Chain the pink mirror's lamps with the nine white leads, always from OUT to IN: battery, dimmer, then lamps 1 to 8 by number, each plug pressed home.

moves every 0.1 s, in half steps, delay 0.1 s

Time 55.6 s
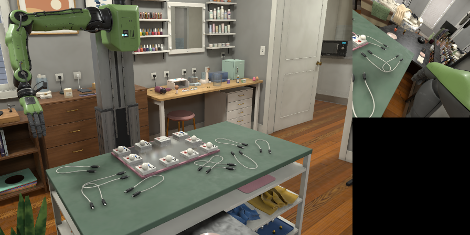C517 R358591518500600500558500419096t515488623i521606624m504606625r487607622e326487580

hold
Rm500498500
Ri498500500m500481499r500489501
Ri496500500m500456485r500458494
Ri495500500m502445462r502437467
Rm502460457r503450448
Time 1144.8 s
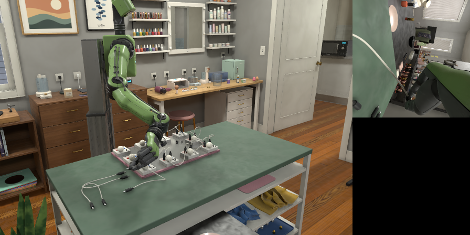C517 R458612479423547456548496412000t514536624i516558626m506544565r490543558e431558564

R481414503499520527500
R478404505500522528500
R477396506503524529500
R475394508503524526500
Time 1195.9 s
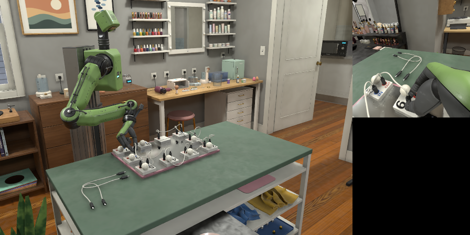C517 R447627548547578459431504428000t513535624i516557626m507544566r490542559e371595574

R500504500
hold
hold
R501502502503506503500
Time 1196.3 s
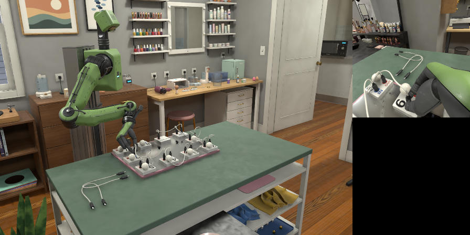C517 R447628548548578460432504427000t513535624i516557626m507544566r490542559e370595573

R501502502505510503500
R503502503504508502500
R501500502
hold
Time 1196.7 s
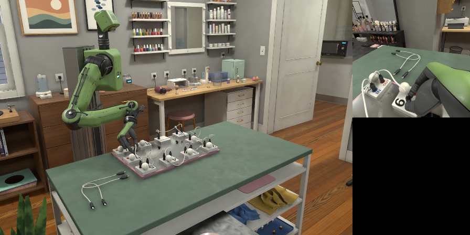C517 R447628549545580460428505430000t513535624i516557626m507544566r490542559e372597575

hold
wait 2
R500500500
R500502500
R500504500500498500500
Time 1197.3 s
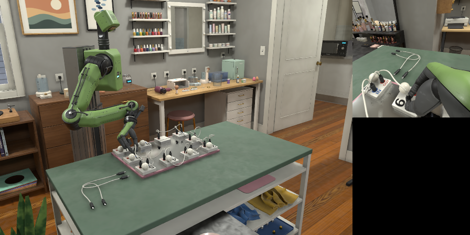C517 R447628548545580460428505430000t513535624i516557626m507544566r490542559e372597575

R500504500
hold
Rt500508498
Rt500509498i502490497
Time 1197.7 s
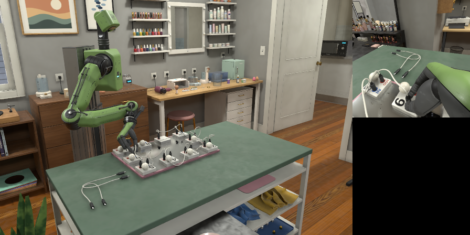C517 R447629548545580460429505430000t513535624i516557626m507544566r490542559e372597575

Rt500510497i502489496m500501499r500501499
Rt501511497i502488496m500501498r500501498
Rm500501498
R500504500500498500500t501508498i501493498
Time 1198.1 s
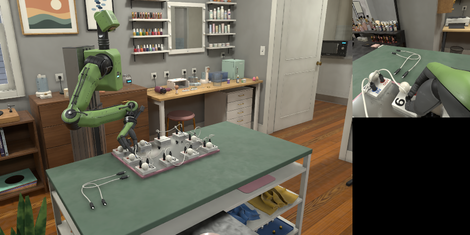C517 R447629548545580460429505430000t513535624i516557626m507545565r490543557e372597575

Rt501509497i501491497
R499506498t501511496i502489496
R499506498500498500500t501512496i502488496m500500499
Rt501514496i502487495
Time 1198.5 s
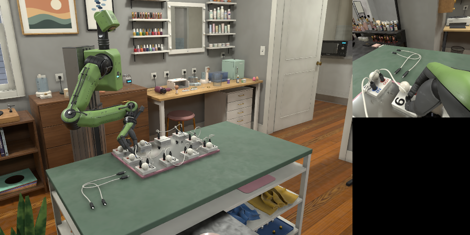C517 R447629549546580461430505429001t513535624i516556626m507545564r490543557e371597575

Rt501515495i502486495
R500504497r500500499
hold
hold
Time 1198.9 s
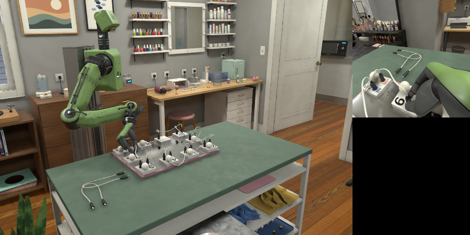C517 R447629549546580461430505429000t513536624i517556626m507545563r490543556e371597575

R500506497t502517495i502484494
Rt502518494i502483493
R499508496
R499508496501498502500t502517494
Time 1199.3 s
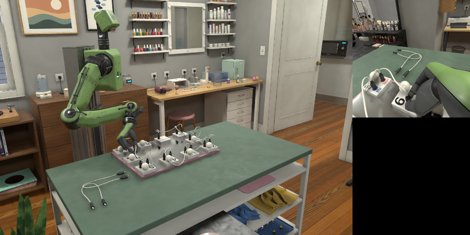C517 R447629548546580461430505428000t513536624i516556626m507545563r490543556e371597575

hold
R499506498
hold
hold
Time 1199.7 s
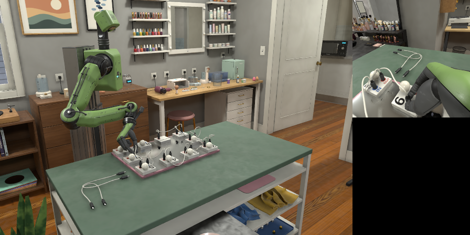C517 R447630548546580461431505428000t513536624i516556626m507545563r490543556e371597575

R499508496t502520493i503481493
Rt503521492i504480492
R497510497
Rt502521492
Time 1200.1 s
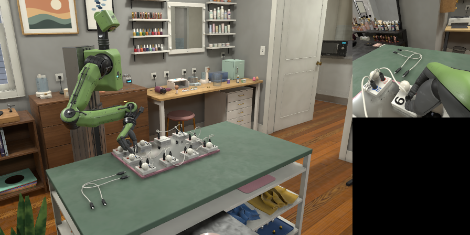C517 R447630548546580461431505428000t513536624i516556626m507545563r490543556e370597575

R499510496500498500500
hold
hold
hold
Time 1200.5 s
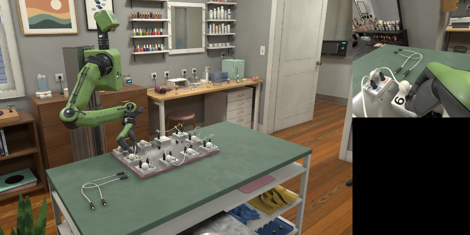C517 R447630548547579461432505427000t514536624i516556626m507545563r490543556e370596575

R499512496t502523491i504478490
R499514496501498502500t502524490i504477489
R499514496t502523491i504477490
R498514494501496502500
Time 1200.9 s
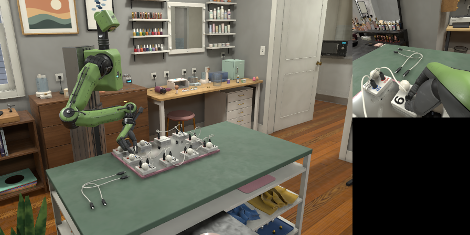C517 R447631548547580462432505427000t514536624i516556626m507545563r490543556e369596575

R499510496
hold
hold
R502504496
R502502496t501518494i502482493
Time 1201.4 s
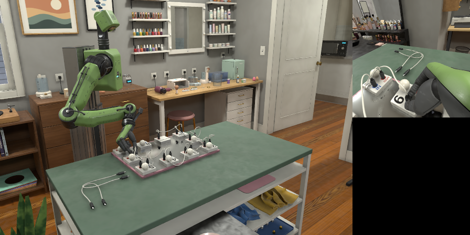C517 R446631548548580463433505426000t514536624i517556626m507545563r490543556e369596574

R502502496t500506498i500494498
Rt501499500i501500500
R500502497500500500500t501498500i501502500
Rt501497500i501503500
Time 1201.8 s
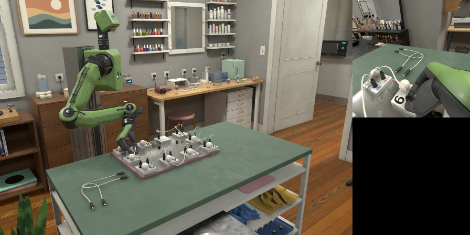C517 R447631548547580462433505426002t513534624i516557626m507545563r490543556e369596574

Rt501496500i500504500
Rt501492500i499508500m500498503r500498504
Rt501494500i499506499m500499503r500497506
Rt501498500i499504499m500499507r500498508
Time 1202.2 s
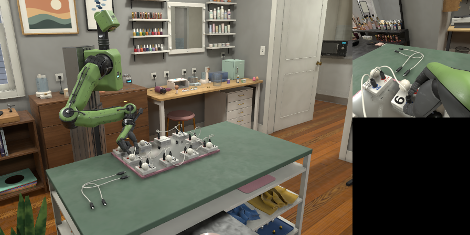C517 R447631548547580462433505426011t515528625i516564626m507544565r490541558e369596574

Rt500501500m500501505
Rm500500503r500500504
R497488503498500501500t500501500m500500502
R491476508496502501500m499500502
